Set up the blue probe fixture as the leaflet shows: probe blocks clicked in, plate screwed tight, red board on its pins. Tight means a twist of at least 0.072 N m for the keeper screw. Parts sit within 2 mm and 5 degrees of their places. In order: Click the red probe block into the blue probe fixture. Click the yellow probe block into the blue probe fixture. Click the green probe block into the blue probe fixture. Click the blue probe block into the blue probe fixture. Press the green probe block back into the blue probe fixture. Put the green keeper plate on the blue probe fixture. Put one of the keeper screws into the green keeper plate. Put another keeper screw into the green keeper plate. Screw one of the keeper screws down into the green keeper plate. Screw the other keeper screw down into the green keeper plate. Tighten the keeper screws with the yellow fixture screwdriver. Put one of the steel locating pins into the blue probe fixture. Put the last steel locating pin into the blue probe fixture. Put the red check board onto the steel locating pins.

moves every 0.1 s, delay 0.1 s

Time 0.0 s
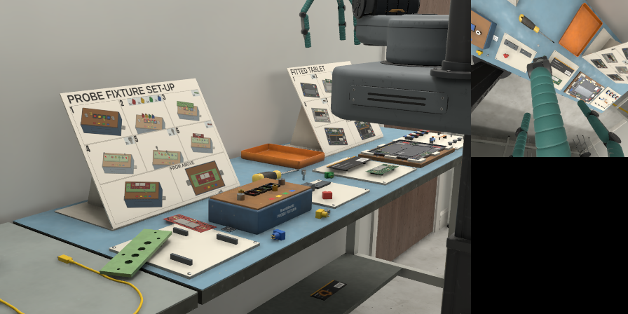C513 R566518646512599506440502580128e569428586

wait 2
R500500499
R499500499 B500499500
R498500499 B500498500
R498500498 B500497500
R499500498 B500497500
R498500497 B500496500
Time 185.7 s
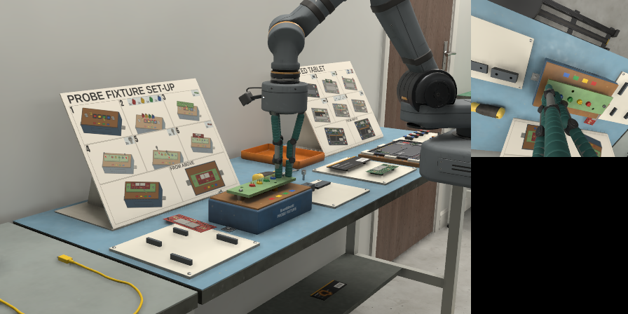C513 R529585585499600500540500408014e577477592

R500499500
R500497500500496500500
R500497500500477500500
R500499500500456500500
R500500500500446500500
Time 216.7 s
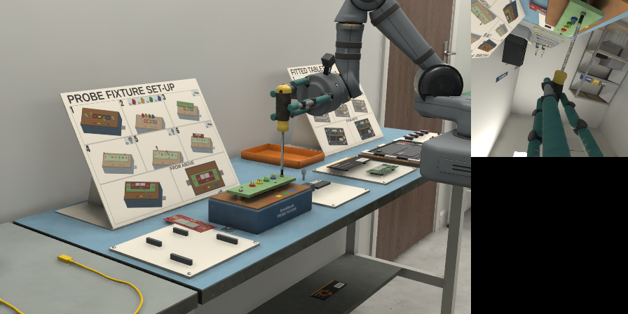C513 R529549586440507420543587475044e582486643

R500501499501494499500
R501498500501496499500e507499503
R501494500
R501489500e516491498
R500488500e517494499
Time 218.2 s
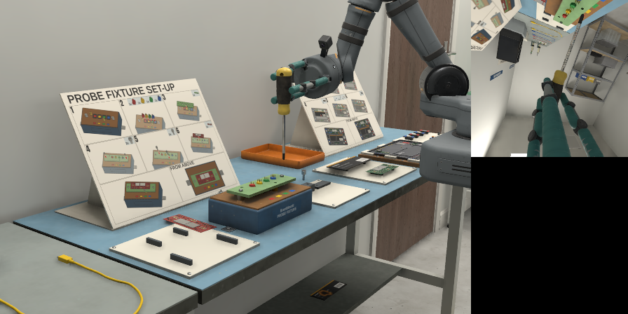C513 R528540586444509417546586478044e595480644

hold
hold
R498500500
R495500500
R492500500
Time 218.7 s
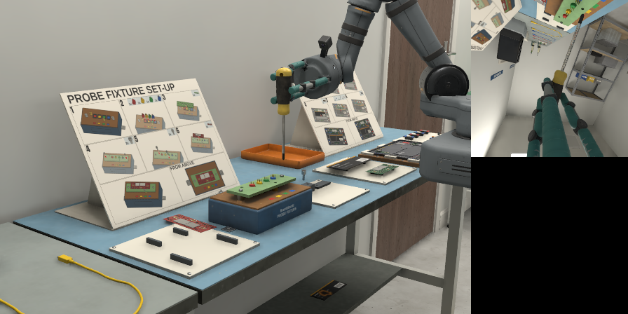C513 R528540586444509417546586478044e595480644

R490500500e490500498
R488500500500501500500e487499496
R486500498e488500495
R485499497499501500500e487501495
R483499498499502500500e486501494
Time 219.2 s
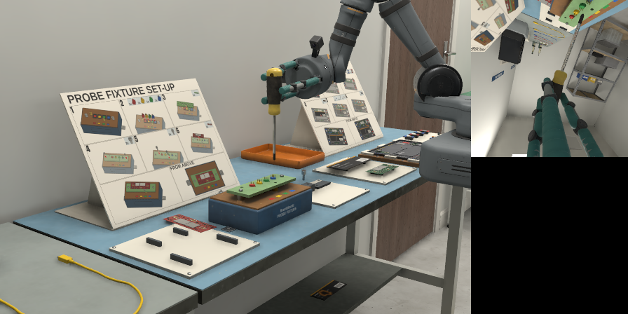C513 R522540586444509417546586478044e590481642

R482500497500502500500e485500492
R481500495500502500500e484500490
R480500493500502501500e484500488
R480500492500502501500e484501487
R481500491500502500500e485500485
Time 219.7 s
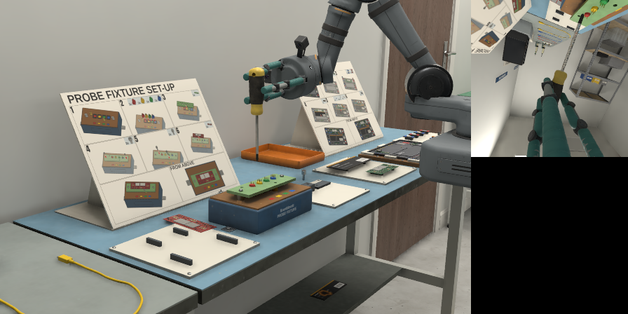C513 R513540583442508419545586477044e581481638

R481500490500502500500e486500483
R482500489500503500500e487500481
R484500487e489500480
R486500486500502500500e490500479
R488500485500503500500e492500478
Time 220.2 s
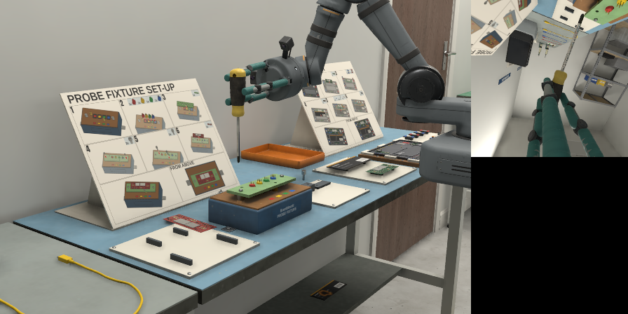C513 R503540577440508421544586475044e574482629

R490500485e494500477
R492500484500502500500e496500477
R494500484500502500500e498501477
R496500485500503500500e501500477
R499500485e503500478
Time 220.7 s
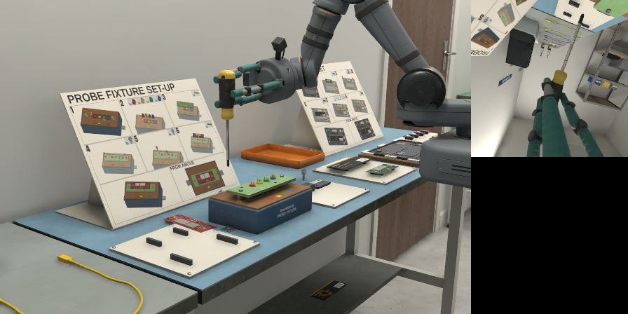C513 R498540569437508423543586474044e571482617

R502500486500502500500e505500479
R503500487500502500500e507500480
R504500488500502500500e508500481
R505500489e508500483
R507500490500502500500e509500485
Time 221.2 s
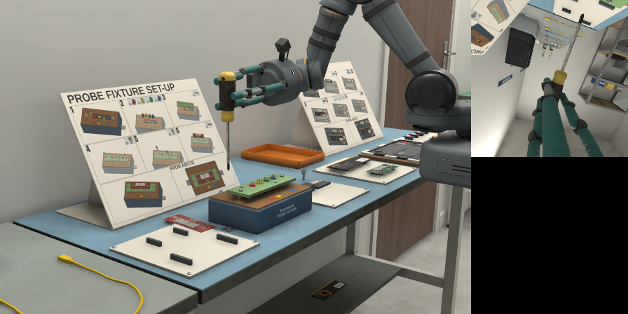C513 R499540562434508425542586472044e573483606

R507500491e510500486
R507500492500501500500e509500488
R507500493e509501489
R507501495500501500500e508501491
R506500496e507500493
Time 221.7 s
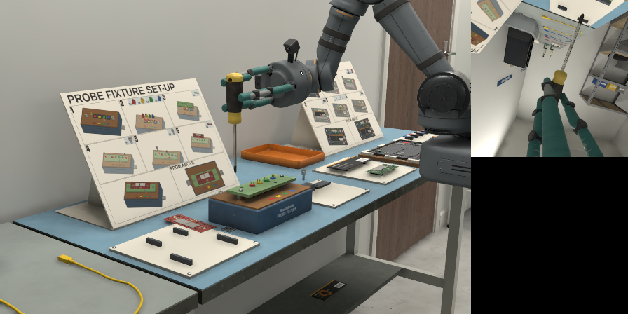C513 R503540557432508427542586471044e578483599

R505500497e507499494
R504500497e506499495
R503500498
R501500499500500500500
R500500500
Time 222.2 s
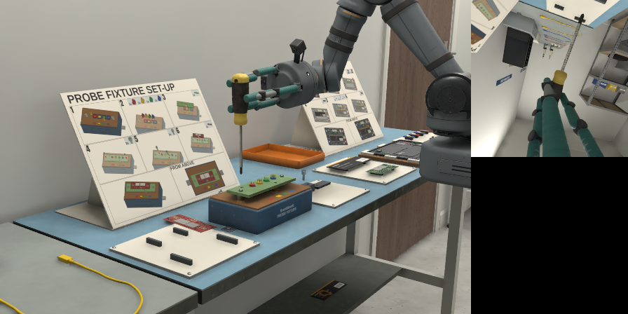C513 R505540555432508427541586471044e581483596

hold
hold
hold
R501507501
R501513502500499501500
R501516502
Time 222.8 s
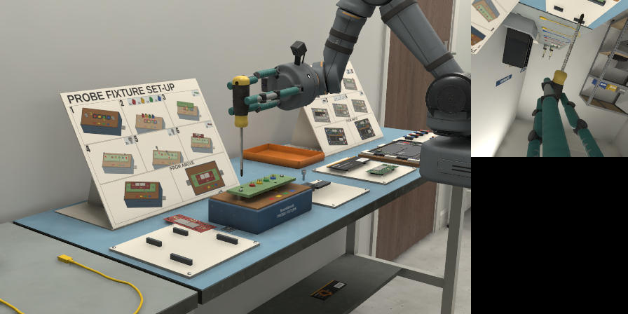C513 R506542556432508427541586471044e581484597

R500515502500499500500
R501511501500499500500
R500506500
R500503500
R500503499
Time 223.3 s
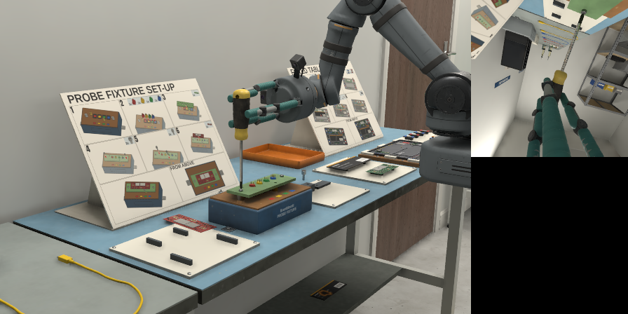C513 R506548556433507426541587471044e576489600

R500503500
R500503500
R500504500
R500504500501501500500
R500505499501505499500
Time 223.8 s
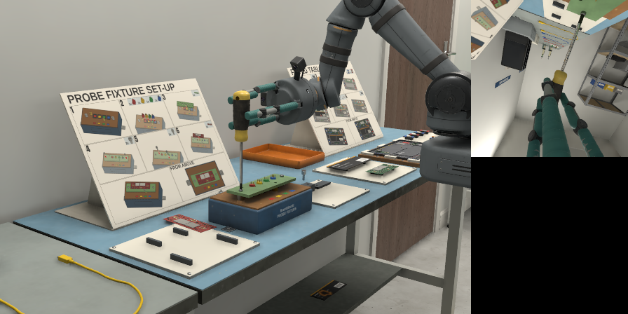C513 R506549556433506426540587470044e574490600

R500505499501511499500
R501504499502513500500
R501504499501513500500e514497480
R500504500501513499500e515498478
R500504500501514499500e513498477
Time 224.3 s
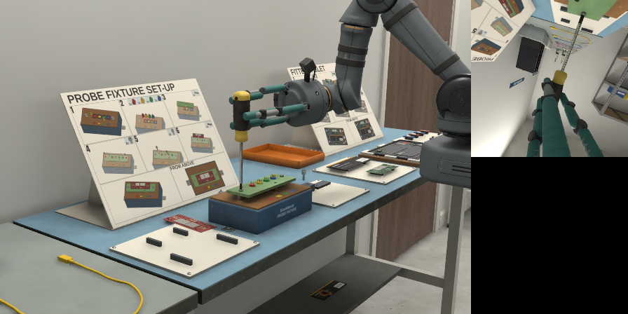C513 R506549556419506442533587463044e580488593

R500504500501514499500
R500504500500514499500
R500504500500514499500
R500504500500514499500
R500504500501509499500
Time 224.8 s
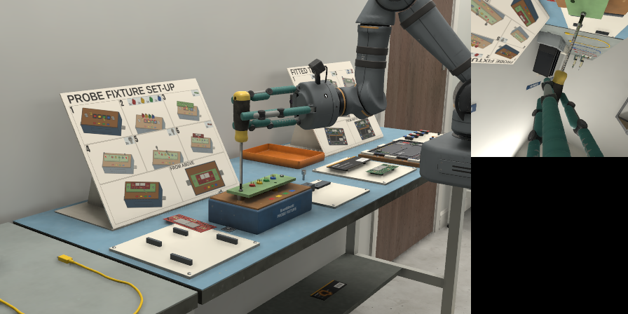C513 R507549556407507463523587456044e585487581

hold
R499503501500497499500
R499501501500494499500
R499499500501495499500
R500495500
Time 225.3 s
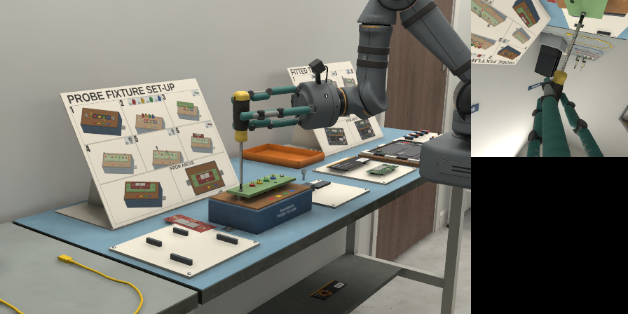C513 R506549556407507463524587456044e586486580

R501489500e513492496
R501487500e515491495
R500491500e510495496
R499497500
hold
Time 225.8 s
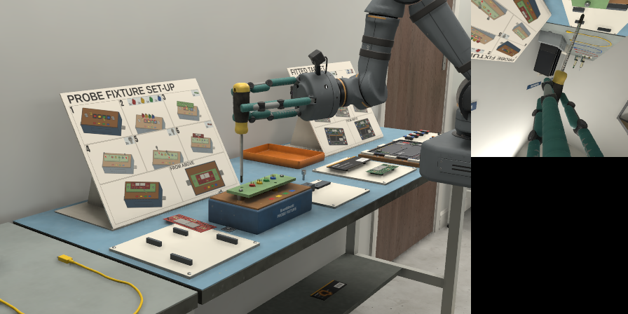C513 R506545556408508462525587458044e591483579

hold
R503496515504499495500
R505494530508499489500e533476508
R507501543512498485500e537479508
R508510549514498484500e526486509
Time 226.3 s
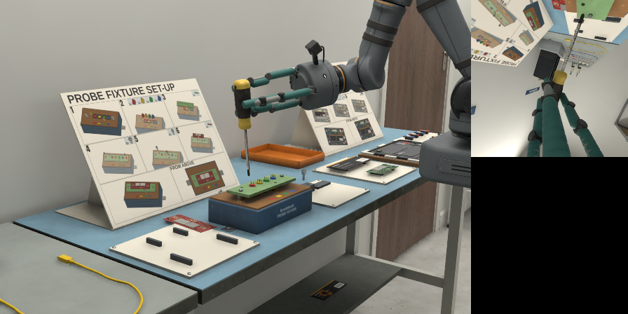C513 R508544564410521462535587465044e598477581

R509515551515498483500
R508516552514498483500
R509516551514497482500
R510516550514496482500
R510516550514495482500
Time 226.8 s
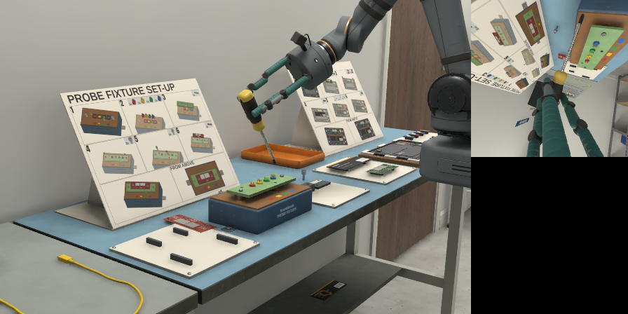C513 R512551592425557468563577491044e605472587

R510517550513495482500
R510518550512495481500
R510521549512494481500
R510528545513493480500
R510536539513493480500
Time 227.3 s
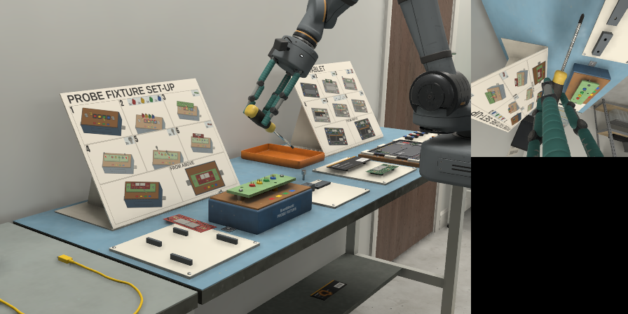C513 R517561619452585479585551515044e596473600

R508543530512493480500
R507548522511493480500
R507550519510493481500
R506549517509493482500
R505545512507494486500
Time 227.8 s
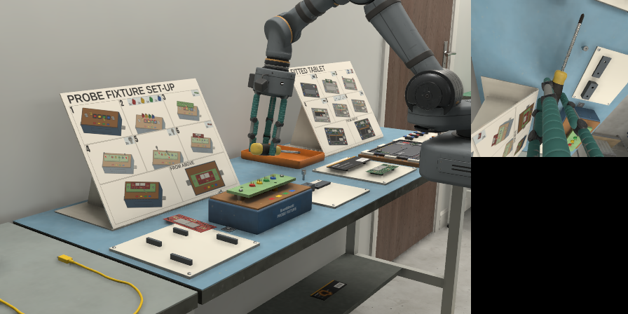C513 R521585634489599494594512533044e576483611

R504539506504496491500
R503530502502498496500e487519501
R502522499
R501511498
hold
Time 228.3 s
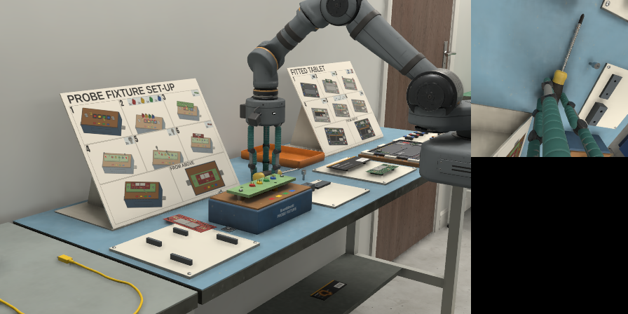C513 R522602637501600499592499538044e564495614

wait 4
R500501499
hold
hold
R500501499500500500512
hold
hold
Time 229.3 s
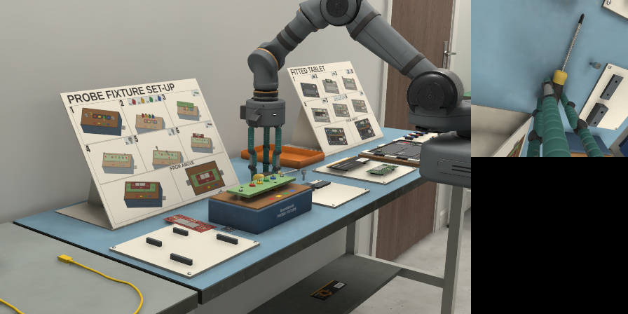C513 R522602637501600500592500538046e564495614

hold
R500496500
R500490500
R500482500
R500475501
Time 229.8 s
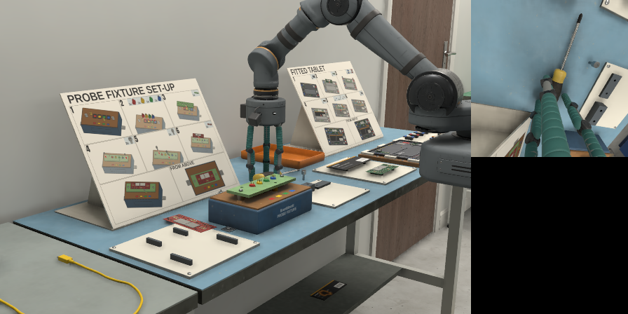C513 R522600637501600500592500538056e565494614

R500478501
R500489500
hold
hold
hold
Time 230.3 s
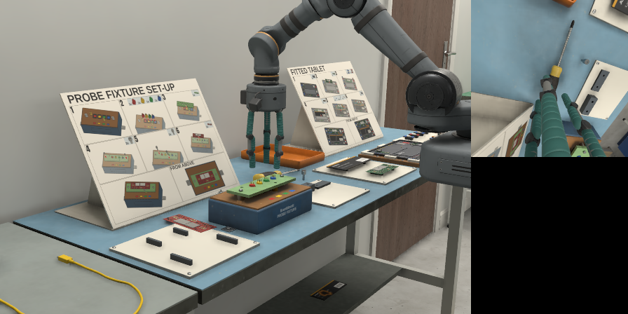C513 R522592637500600500592500538056e567490613

hold
hold
R500500501
hold
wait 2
R509493502501507503472
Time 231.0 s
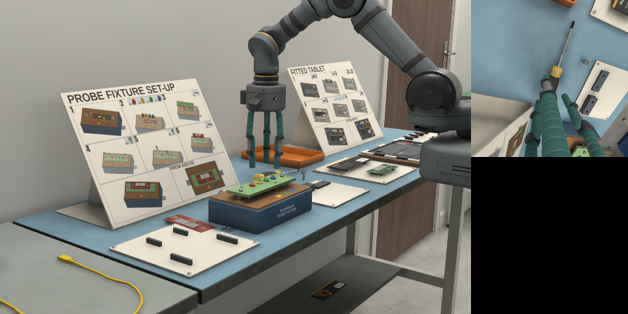C513 R522592637501600500592500538056e567490613

R519487505502516507500
R529489507503523510500
R535496508503528512500
R538500509501531514500
R538501508500530515500
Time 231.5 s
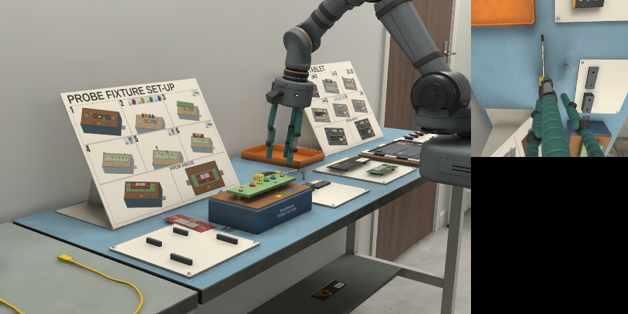C513 R535589641484599506599516501047e582482608

R535504508499527513500
R529507507498522511500
R517506505499513506500
R506503502500505501500
R500501500
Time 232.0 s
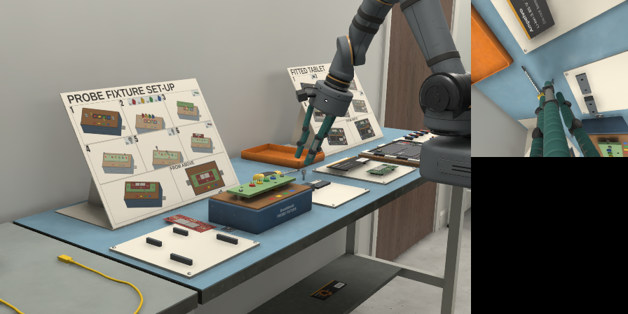C513 R550591644468594513587535465028e598477604

hold
R500501501
R497509502
R494517503
R494517502
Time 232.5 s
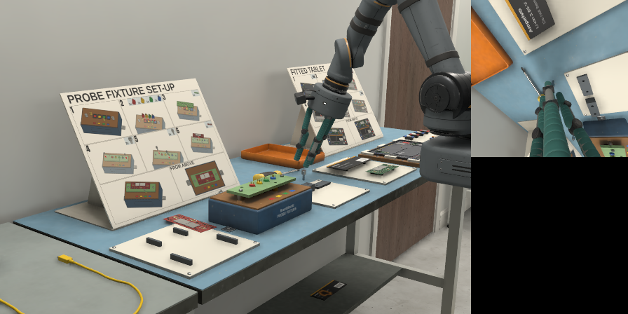C513 R549594645469594513587534464028e596478605

R497512501
R499506501
hold
hold
R500500500
R500500500500500500483
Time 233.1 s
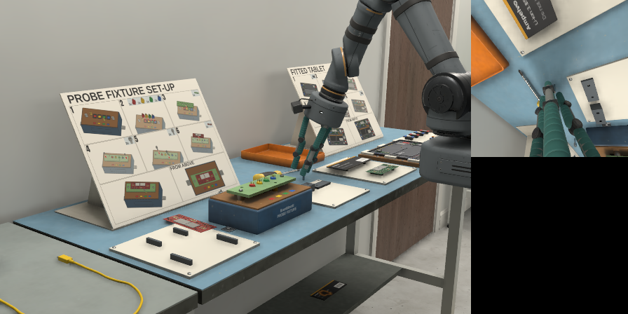C513 R548598645469594513587534464028e593482608

hold
R500500499500501500500
hold
hold
hold
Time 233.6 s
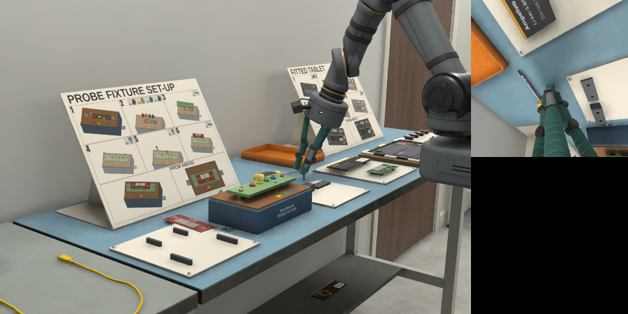C513 R548598645469594514587534464015e593482608

R499497500
R499482499500499500507
R499465497500497500500
R497455491499494499500
R494454483499492499500
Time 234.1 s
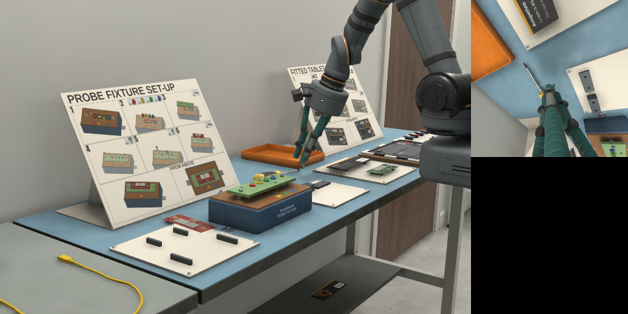C513 R547588644468594513588534466015e596477605

R490465470499491499500
R486478458499490499500
R484489451500489499500
R482496449500490500500
R482500448499491500500
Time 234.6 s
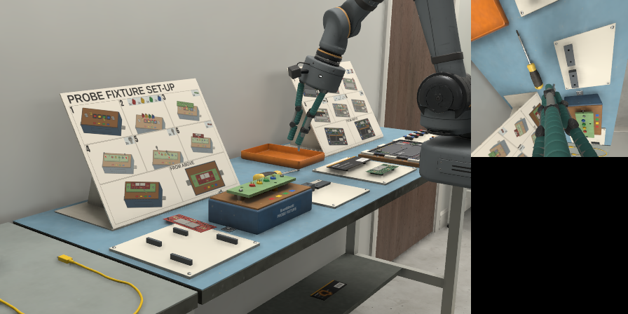C513 R541574624468595507593533482015e603471591

R483500448499491500500
R483500448499490501500
R483500448499490501500e498504480
R483500448499491501500e496505480
R483499448500491501500
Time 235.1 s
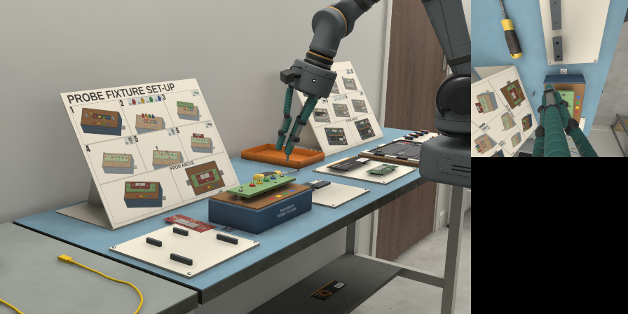C513 R532574596468595500595532498015e603472581

R482499450500491501500
R484501453499492501500
R489508465499494501500
R494513480500496501500
R497510492
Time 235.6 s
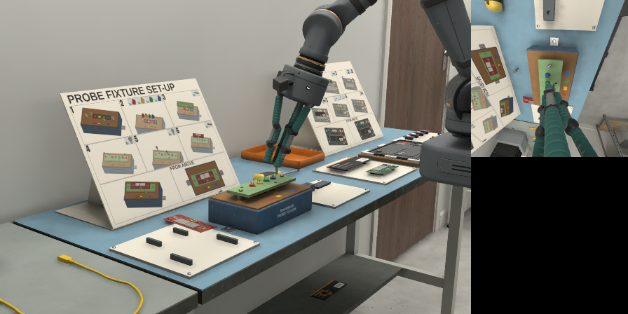C513 R524577573467594497594533511015e598475572

hold
hold
hold
hold
hold
R500502500499500501500
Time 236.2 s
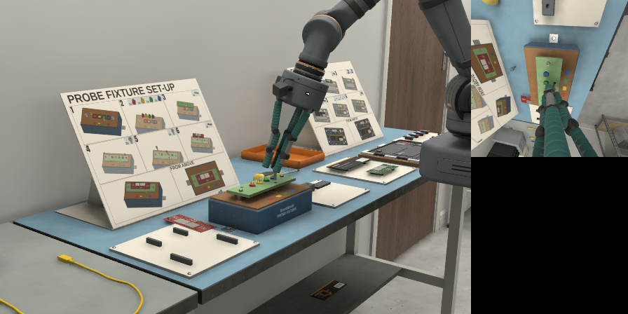C513 R524578572467594496593534512015e597476572

R500503500
R500504500
R500503500
R500504500
R500504500
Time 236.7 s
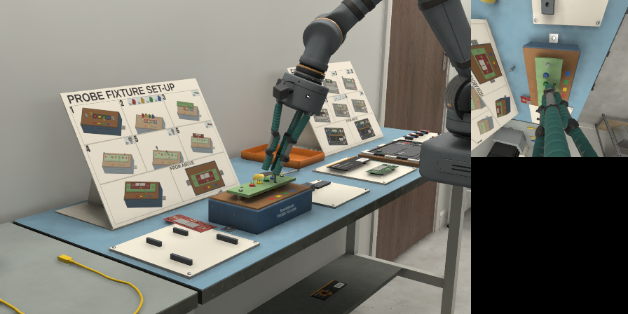C513 R524580572466594495593535512015e597476572

R501504500
hold
hold
R500503500
R500502500
R500501499
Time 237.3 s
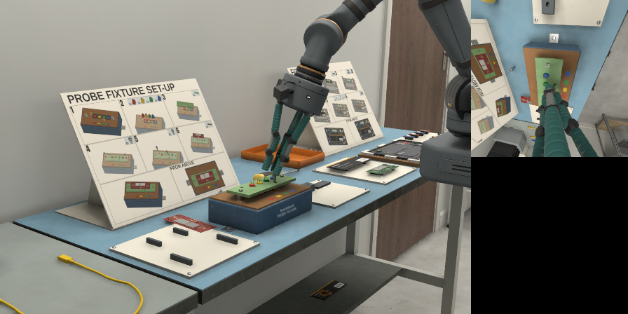C513 R524580572465594495593535512015e597476572

hold
hold
hold
R501501499
hold
hold
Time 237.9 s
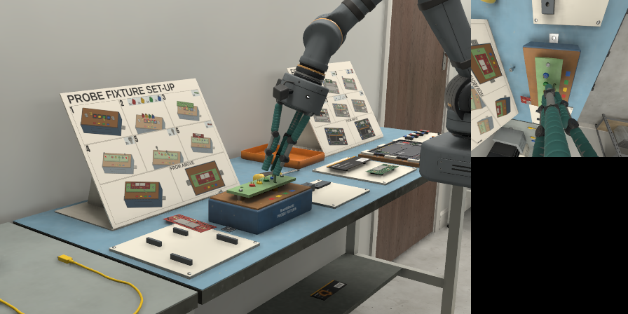C513 R524580572465594495593535512015e597476572

R500500501
R500500501
R500500501
hold
hold
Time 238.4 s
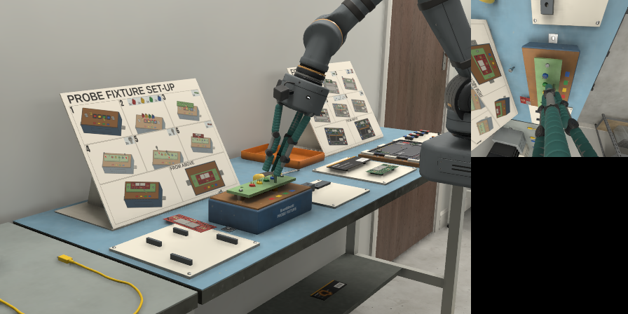C513 R524580572466594495593535512015e596476572

R499501500
R499502500
hold
R500501500
hold
hold
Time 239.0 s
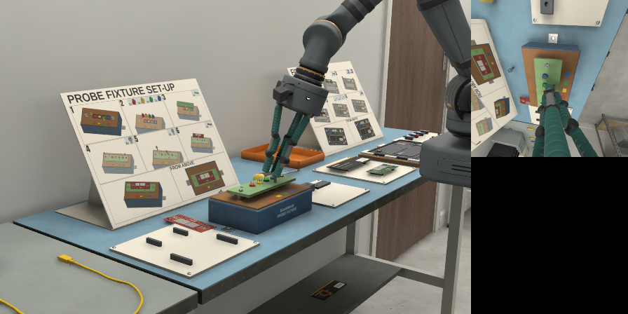C513 R524581572466594495593535512015e596476572

R500502500
R500505500
R500507500
R500508501
R500507500
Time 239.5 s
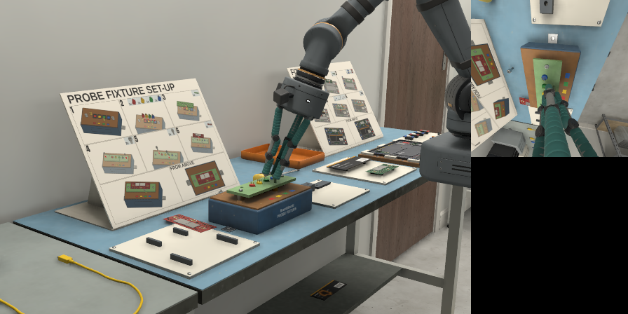C513 R524582572465594495593535512015e595477572

R499504500
hold
hold
R500501500500500500510
R500501500500500500507
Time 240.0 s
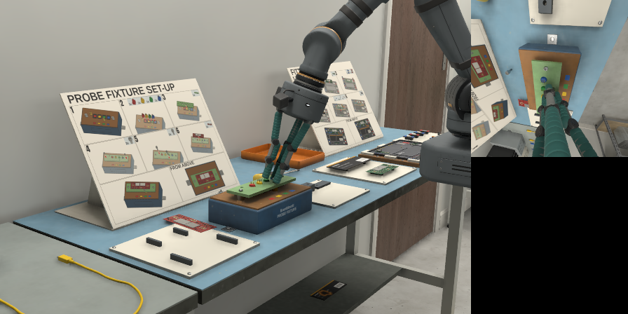C513 R524584572466594495593534512015e594477572

hold
hold
R500499500
R500490500
R500481500
